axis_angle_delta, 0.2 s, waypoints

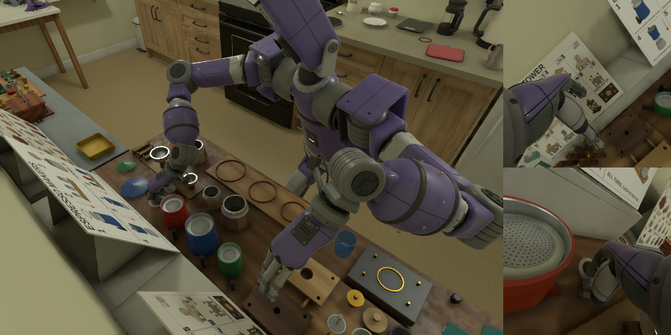R 524 -215 -3, 0 0 -100, 89 -47 0, 0, tips 18 35 106, 19 54 108, 6 43 68, -10 40 60. L 458 341 304, 0 0 -100, -100 0 0, 96, tips 15 12 123, 21 -106 124, 4 -106 125, -13 -107 122. Base. Camera 677 525 832, -42 -58 -70, -81 59 0

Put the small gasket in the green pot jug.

right position: 0.0 0.0 -0.1; gripper: 0.0; thumb: 0.1 0.3 -0.2; index: 0.1 -0.3 -0.2; middle: 0.0 0.0 -0.3; ring: 0.0 0.1 -0.2
left position: 0.0 0.0 0.0
base: 0.0 0.0 0.0
